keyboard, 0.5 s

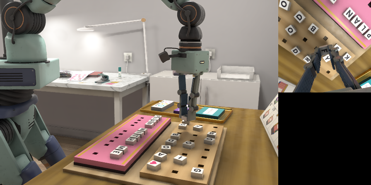R 143 220 798, 0 100 1, -57 -1 82, 22. Base. Camera 307, 0 20 98, 100 0 0

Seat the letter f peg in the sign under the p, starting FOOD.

> a45 f1 w43 k1 e49 x8
